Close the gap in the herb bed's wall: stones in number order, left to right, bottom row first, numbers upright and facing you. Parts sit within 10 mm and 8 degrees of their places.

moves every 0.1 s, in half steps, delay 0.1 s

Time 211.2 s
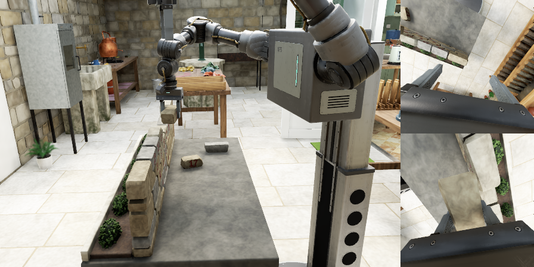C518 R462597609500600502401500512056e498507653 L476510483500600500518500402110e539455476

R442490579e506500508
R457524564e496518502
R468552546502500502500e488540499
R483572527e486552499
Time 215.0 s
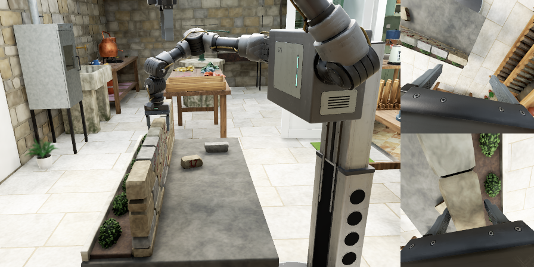C518 R447619625500600503400500500076e494521650 L476510483500600500518500402110e539455477

hold
hold
R500476498
R500446498500502500500
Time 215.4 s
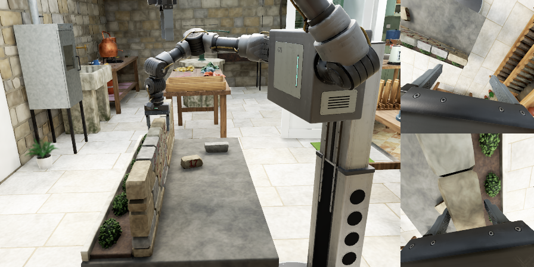C518 R447619625500600503400500500076e494521651 L476510483500600500518500402110e539455477

R502410498500506500500
R510396501500512500503
R527410511500522500500
R549446525498534500500
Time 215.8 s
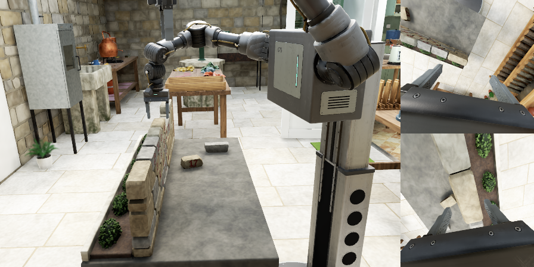C518 R448601625500600503400499506076e496513653 L476510483500600500518500402110e539455477

R576494542498550500500e554500571
R595530553498566500500
R605552559498578500500
R607564558498584500500
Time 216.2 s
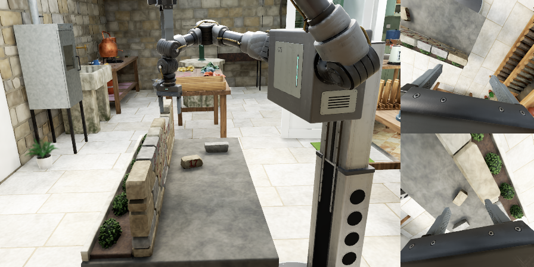C518 R464601634500600501410499544079e507512666 L476510483500600500518500402110e539455476

R594578549498582500500
R576594538498576500500
R549612525500568500500
R521624511500558500500
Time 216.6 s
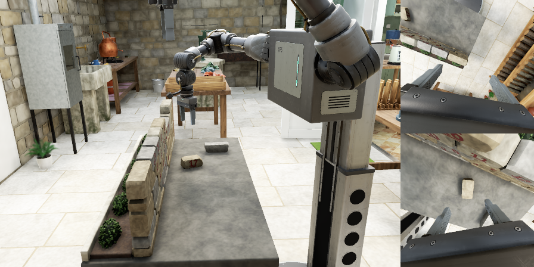C518 R482619643500600500447500585079e521523680 L477510483500600500518500402110e539455476

R506634502500536500500
R500634500500516500500
R500620500
R500596500
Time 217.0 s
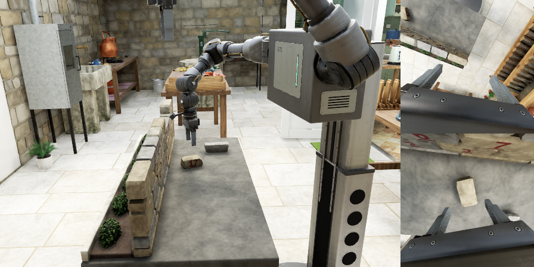C518 R484643644501600500468500595079e518535678 L476510483500600500518500402110e539455476

R500564498
R498534498
R498514498
hold
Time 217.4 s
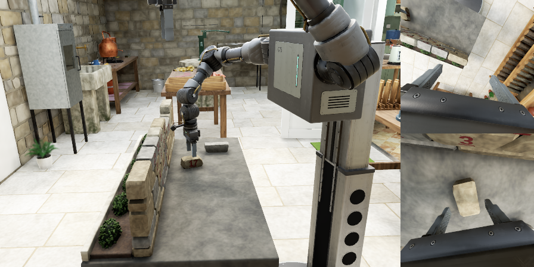C518 R484658644500600500468500595079e514543674 L476510483500600500518500402110e539455476

hold
hold
R498516500
R496532500498498500500
R496542500
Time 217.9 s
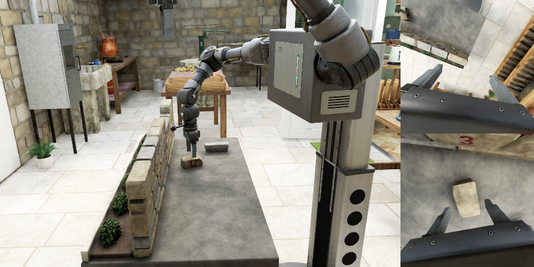C518 R483659644500600500468500595079e514544673 L476510483500600500518500402110e539455476

R498542500
R500544500
R500540500500500502465
R500526500
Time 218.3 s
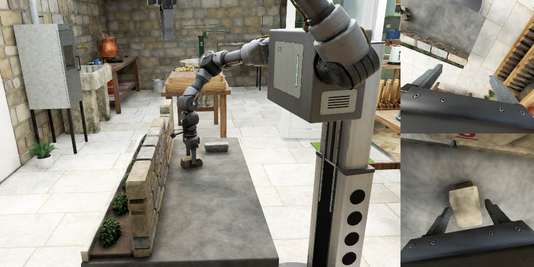C518 R483668644500600499467501594079e512550670 L476510483500600500518500402110e539455476

R500512500
R500504500
hold
hold
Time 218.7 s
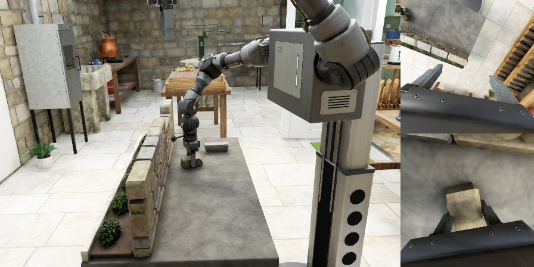C518 R483672644500600499467501594056e511553669 L476510483500600500518500402110e539455476

hold
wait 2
R500476500
R500444500
R498402500500494500500
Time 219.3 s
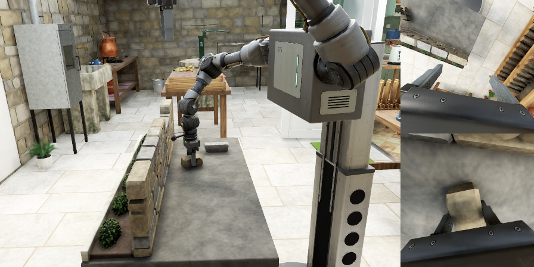C518 R483670644500600499467501594056e512552670 L476510483500600500518500402110e539455476

R502368502502486500500
R506352506502470500500
R509348514500454500500
R511358525500442498500
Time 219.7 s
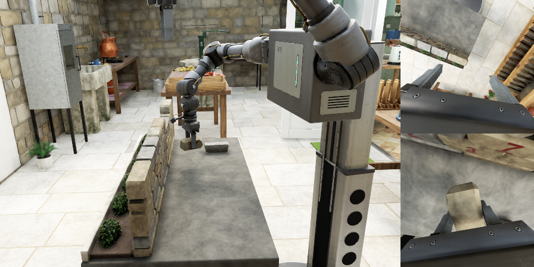C518 R484644646500600500453500588056e518539678 L476510483500600500518500402110e539455477

R504362530502436500500
R476372531502434500500e523448511
R444382529502432498500
R411398525502432498500
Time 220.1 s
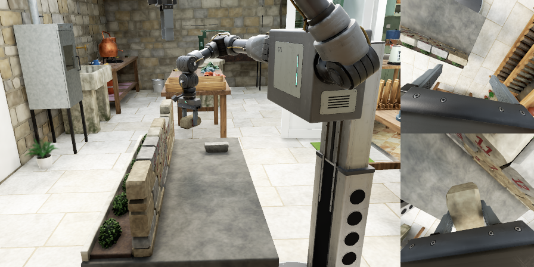C518 R483620651500600501423499564056e527527685 L476510484500600500518500402110e539455477

R391412520502432498500e438446453
R381420518502438500500e427438438
R383426520502446500500
R405460517502458500500
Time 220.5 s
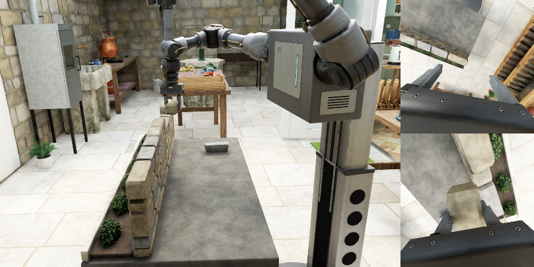C518 R463603656501600501403501522056e517517676 L476510483500600500518500402110e539455477

R429502512502472500500
R459546510502486502500
R480568505
R496560504
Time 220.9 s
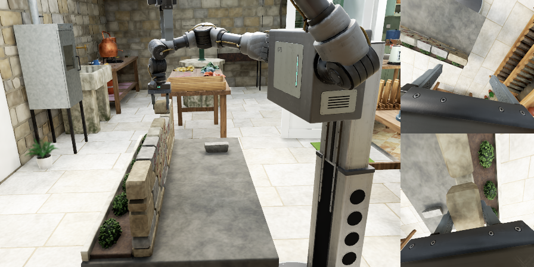C518 R447602659501600502400501501056e505515665 L476510483500600500518500402110e539455476

R500534500
R502508498
hold
hold
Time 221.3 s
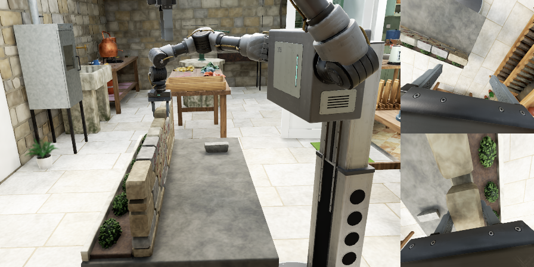C518 R447612660500600502400500500056e504520664 L476510484500600500518500402110e539455476

hold
R502496500
R502504494
R503514486
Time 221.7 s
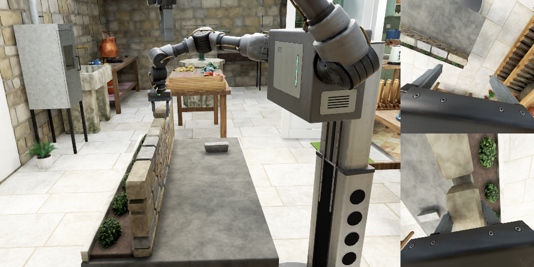C518 R447612660500600502400500501056e504520664 L476510483500600500518500402110e539455476

R503522478
R501522476
R501518480
R501510488500498500500
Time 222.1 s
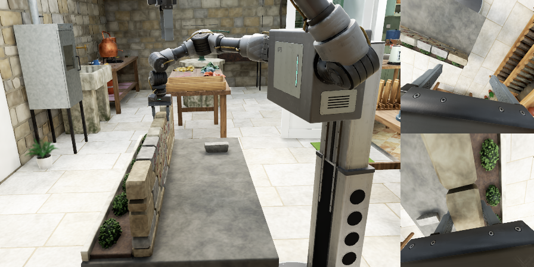C518 R447617656500600502400500500056e503523664 L476510483500600500518500402110e539455476

R502506494500498500520
hold
hold
R500502500
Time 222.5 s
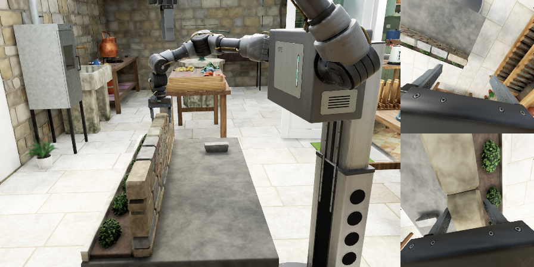C518 R447618655500600502400500500076e502524663 L476510483500600500518500402110e539455476

hold
hold
hold
hold
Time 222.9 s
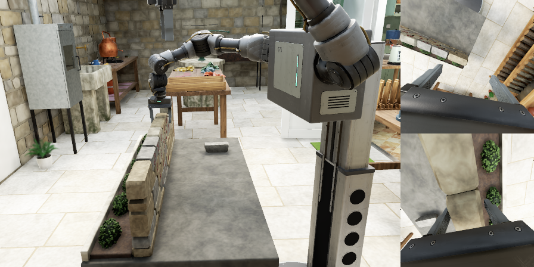C518 R447619655500600502400500500076e502524663 L476510483500600500518500402110e539455476

hold
hold
R500474500
R502444500500502500500
R504410498500506500500
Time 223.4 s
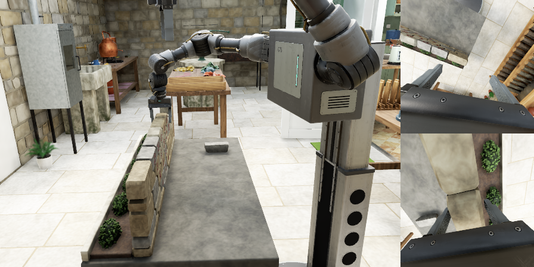C518 R447619655500600503400500500076e502523663 L476510483500600500518500402110e539455476

R510394499500510500503
R532412506500516500500
R557452517500524500500e548470543
R585504528500538500500e569492562
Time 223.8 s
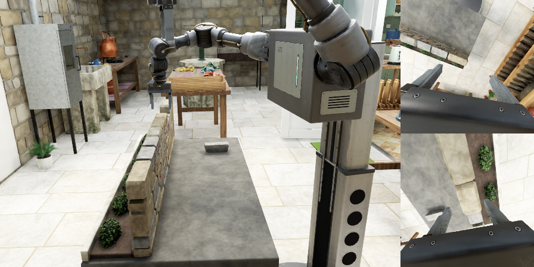C518 R450599655500600502400500506078e507514667 L476510483500600500518500402110e539455476

R606542536500548500500e580524572
R618564538498558500500e592546577
R620568538498562500500e600558573
R622570538498566500500e607560566
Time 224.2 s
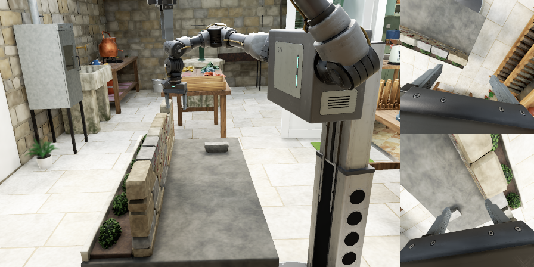C518 R469604661500600502407499538079e523517681 L476510483500600500517500402110e539455477

R620570538500568500500
R616572540500570500500
R610578544500570500500
R594590551498568502500
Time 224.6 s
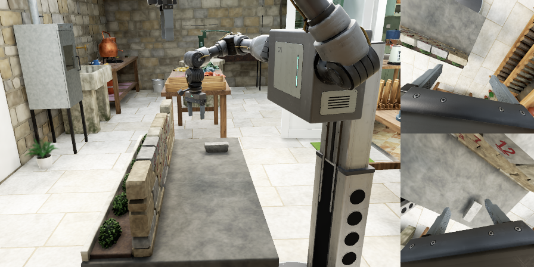C518 R491617668500600502431499572079e545529692 L476510483500600500518500402110e539455477

R579602558498564502500e561520515
R561608563500558500500e526506507
R551610567500554500500e496504502
R539600558500542500500
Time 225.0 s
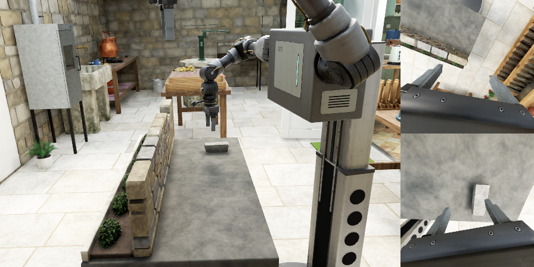C518 R511639681500600500476500597079e557534696 L477510483500600500518500402110e539455476

R532582548500530502500
R520554533500516502500
R513530519
R504512506
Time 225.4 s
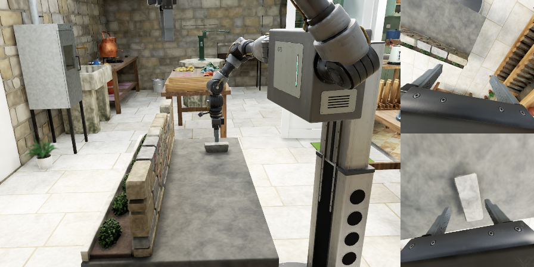C518 R518657692501600500500500600079e553536695 L476510483500600500518500402110e539455476

R502502500
R500498498500500500500
hold
hold
